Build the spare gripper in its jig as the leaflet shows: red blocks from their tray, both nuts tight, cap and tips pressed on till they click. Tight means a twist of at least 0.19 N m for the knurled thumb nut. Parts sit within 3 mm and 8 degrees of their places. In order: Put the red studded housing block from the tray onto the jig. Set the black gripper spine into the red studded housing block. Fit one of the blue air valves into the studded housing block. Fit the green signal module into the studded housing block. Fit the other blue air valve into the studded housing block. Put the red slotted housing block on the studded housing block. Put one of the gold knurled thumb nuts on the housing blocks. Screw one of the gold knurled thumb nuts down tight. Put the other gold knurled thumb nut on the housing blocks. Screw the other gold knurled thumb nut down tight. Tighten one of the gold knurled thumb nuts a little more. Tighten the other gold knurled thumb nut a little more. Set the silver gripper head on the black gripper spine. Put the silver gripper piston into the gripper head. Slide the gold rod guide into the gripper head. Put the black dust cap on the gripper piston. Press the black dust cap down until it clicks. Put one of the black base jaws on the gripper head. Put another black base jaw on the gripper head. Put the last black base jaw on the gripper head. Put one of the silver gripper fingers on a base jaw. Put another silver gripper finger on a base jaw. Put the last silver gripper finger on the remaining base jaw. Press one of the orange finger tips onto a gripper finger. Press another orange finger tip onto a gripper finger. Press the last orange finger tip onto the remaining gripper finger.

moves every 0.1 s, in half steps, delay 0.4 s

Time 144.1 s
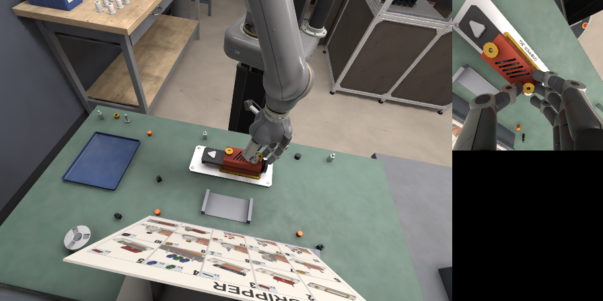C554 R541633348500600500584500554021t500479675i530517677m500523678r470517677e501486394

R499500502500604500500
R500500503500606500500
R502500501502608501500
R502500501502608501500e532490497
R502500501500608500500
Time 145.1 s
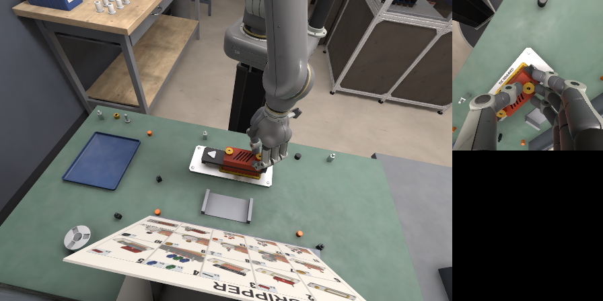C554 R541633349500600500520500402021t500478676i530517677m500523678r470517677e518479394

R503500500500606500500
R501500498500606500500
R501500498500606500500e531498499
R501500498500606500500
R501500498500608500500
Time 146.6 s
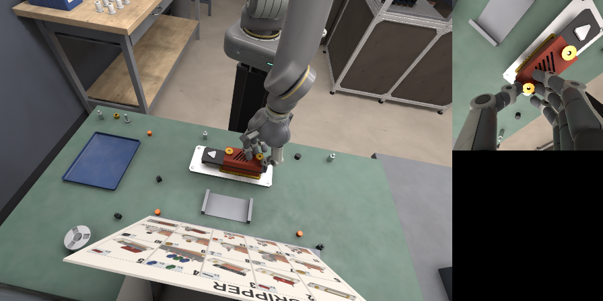C554 R542633348500600500470500595021t500479675i530517677m500523678r470517677e548476393

hold
R500500500500502500500t500504499m500493498
R500500500500506500500t500502499m500497499
R500500500500508500500t500499500i500501500m500501500r500501500
R500500500500500500500t500498500i500502500m500502500r500502500
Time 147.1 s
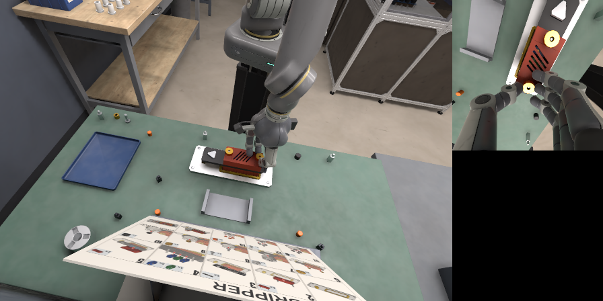C554 R542633348500600500484500599021t500479675i530517677m500523678r470517677e550477393

R500500500500470500500t500497500i500504500m500503500r500504500
R500500500500436500500t500496500i500505500m500504500r500505500
R500500500500412500500t500494500i500507501m500504500r500507501e463498499
R502500501500398500500i500506501m500501500r500506501
R500500503500394500500r500505501
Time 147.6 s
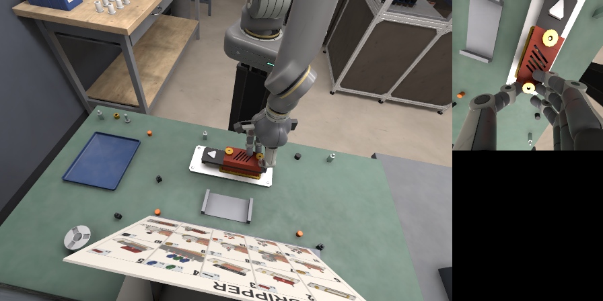C554 R542633348500600500472500596026t500476676i530520677m500526679r470519677e550477393

R500500503501394498500i500503500
R500500503501394498500i500502500
R499500502500394500500
R500500503500396500500
R502500501500396500500
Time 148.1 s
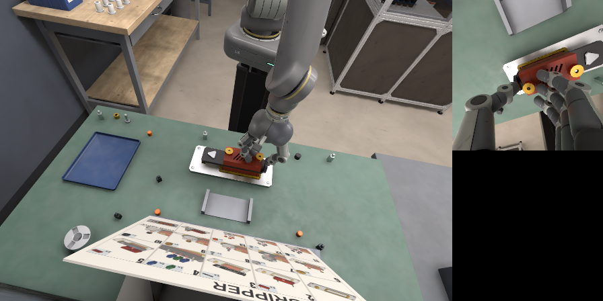C554 R542633348500600500405500530033t500471676i530526678m500528679r470526678e540476393

R499500502501394498500
R497500500501394498500
R497500500498394499500e457506500
R499500502500396500500
R499500502500396500500
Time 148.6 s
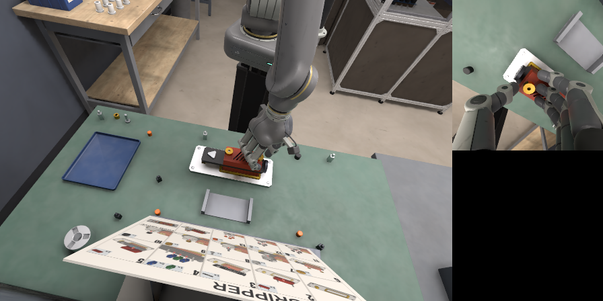C554 R542633349500600500418500442034t500471676i530527678m500528679r470527678e532477393

R498500499500394500500
R497500500500394500500
R497500500501394498500
R498500499501394498500
R498500499500394500500
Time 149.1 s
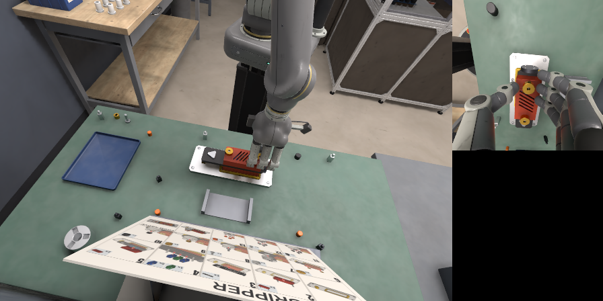C554 R542633349500600500507500400033t500471676i530527678m500528679r470527678e522478394

R500500500500396500500e460514500
R500500500500396500500
R498500496500394500500
R500500497500394500500
R501500498500396500500
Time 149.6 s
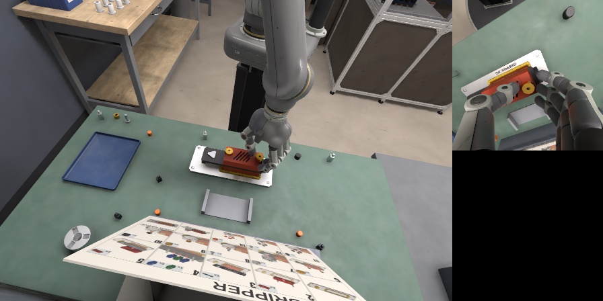C554 R541633349500600500593500463033t500471676i530527678m500528679r470527678e511482394

R501500498500400500500
R501500498500408500500
R500500500500420500500
R502500501500450500500e482510501
hold
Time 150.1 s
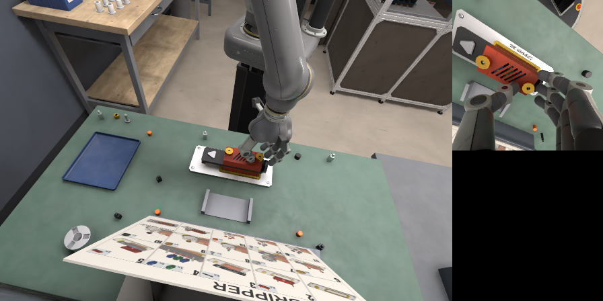C554 R541633348500600500587500549033t500471676i530527678m500528679r470527678e502486394

hold
hold
hold
hold
hold
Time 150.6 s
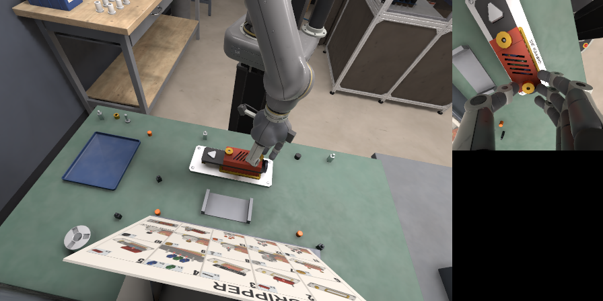C554 R541633348500600500561500579033t500471676i530527678m500528679r470527678e498488394

Rt500505500i500496500m500494499r500495500
hold
R498500499i500496500r500495500
Rt500505500i500496500m500495500r500495500
Ri500496500m500501500
Ri500496500m500501500
Rt500503499i500499500m500497499
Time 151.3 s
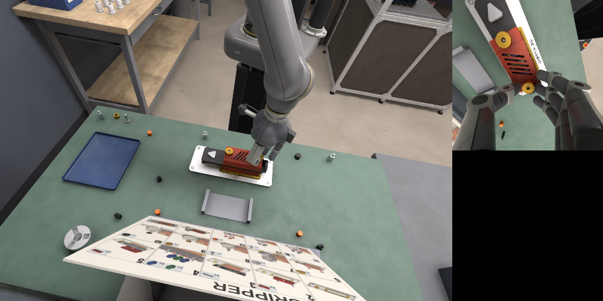C554 R541633348500600500562500579025t500475676i530524678m500524678r470522678e498488394

Rt500507497i500498499m500493498r500497499
R499500502500514500500t500510496i500497499m500491498r500496498
R499500502500546500500m500492498
R500500503500574500500t500509497i500497499m500491498r500497499
R500500503500592500500
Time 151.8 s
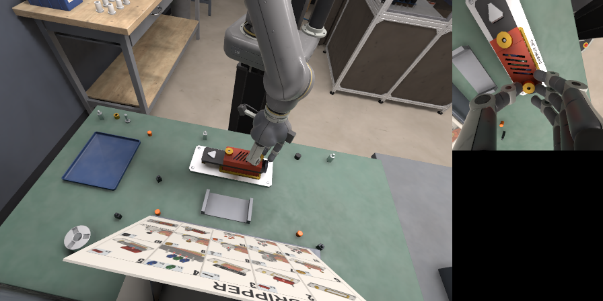C554 R541633348500600500562500579022t500478675i530520678m500524678r470519678e498488394

R500500503500602500500
R500500503500604500500
R500500503500604500500
R502500501500604500500t500507498e530486500
R502500501500604500500
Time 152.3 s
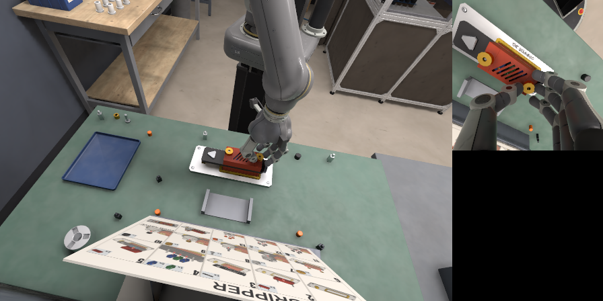C554 R541633348500600500600500510020t500480675i530516676m500523678r470514676e504485394

R502500501500604500500i500501501m500492498
R502500501502604501500t500507498r500501501
R502500501502604501500t500506498
R503500500500604500500m500493498
R503500500500602500500t500505498i500501500m500494498
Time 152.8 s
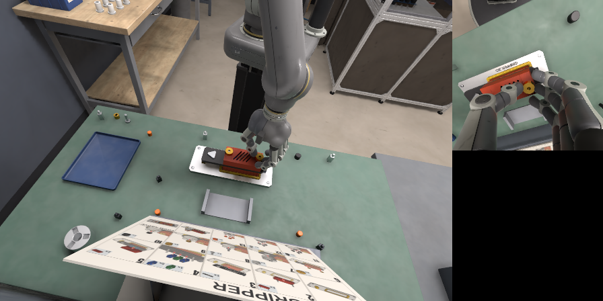C554 R541633349501600500569500428020t500479675i530516676m500523678r470514676e514481394

R503500500500602500500t500504499r500501500e531494499
R501500498500604500500
R501500498500604500500
R501500498500604500500
R501500498502604501500
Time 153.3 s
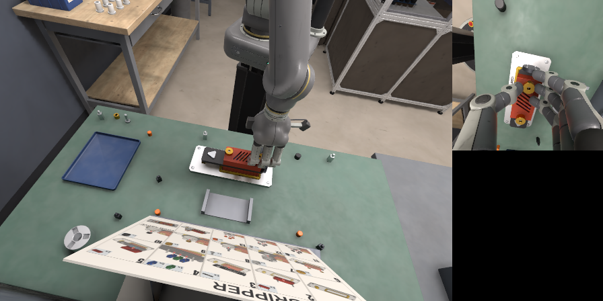C554 R542633349500600500478500403021t500479675i530518677m500523678r470515677e523478393

R501500498502604501500
R501500498499602502500e530498500
R500500497499602502500
R498500499500604500500
R498500499500604500500
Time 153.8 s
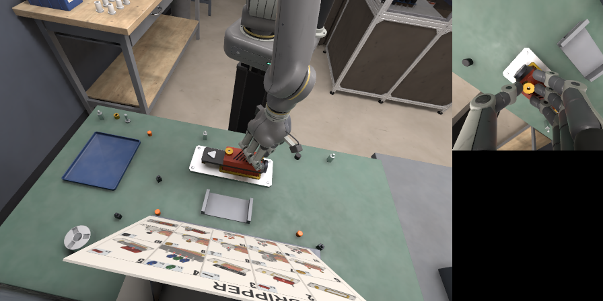C554 R542633349500600501406501467021t500479676i530518677m500523678r470516677e533477393

R498500499500604500500
R498500499500604500500
R498500499502598501500
R498500499502588501500
R499500502500564500500
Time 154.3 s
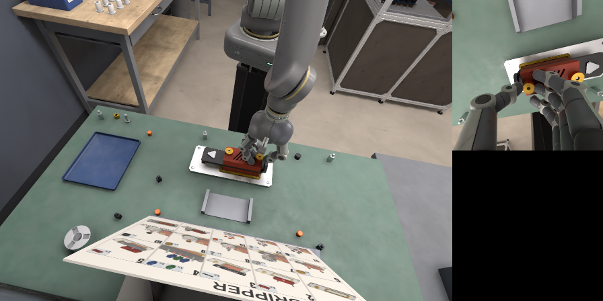C554 R542633348501600500421500561021t500479676i530518677m500523678r470516677e542476393

R499498502499530502500
hold
R500500500500500500500
hold
hold
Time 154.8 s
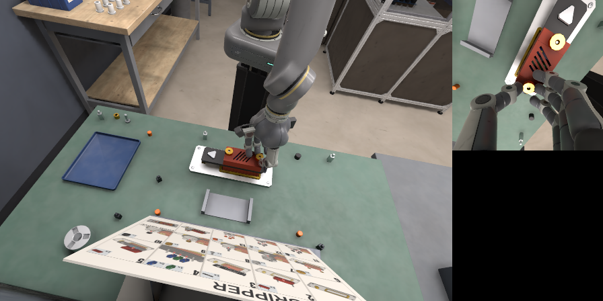C554 R542633348500600500477500597021t500479676i530518677m500523678r470516677e549477393

R500500500500502500500t500503499m500496499
R500500500500504500500t500501500m500499500
R500500500500506500500t500499500i500502500m500501500r500502500
R499500502500500500500t500497500i500503500m500503500r500503500
R502500501500470500500t500496500i500505500m500504500r500505500e484498501
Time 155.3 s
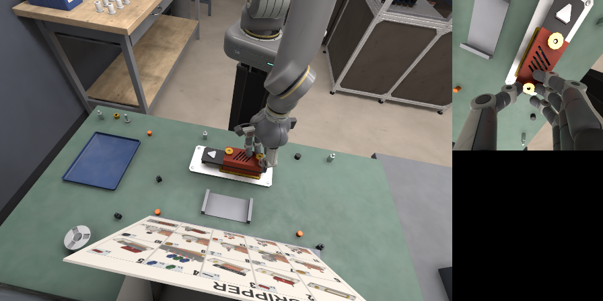C554 R542633348500600500478500598021t500479676i530518677m500523678r470516677e549477393

R502500501500436500500t500493500i500506501m500506500r500508501
R499500502500414500500i500505501m500502500r500508501
R502500501500402500500i500504501m500499500
R502498501500396500500
R499498502500396500500i500502500
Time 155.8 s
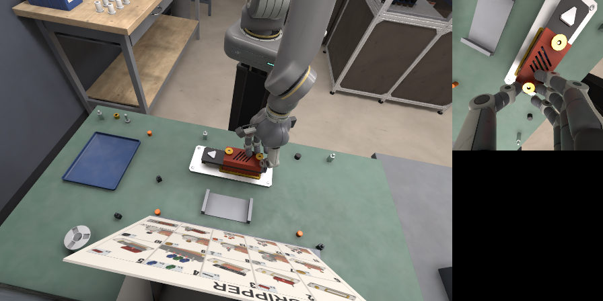C554 R542633348500600500457500590030t500475676i530523677m500528679r470521677e546477393

R499500502501396498500r500501500
R500500503501396498500e458502499
R502500501500396500500
R499500502498396499500
R499500502500396500500
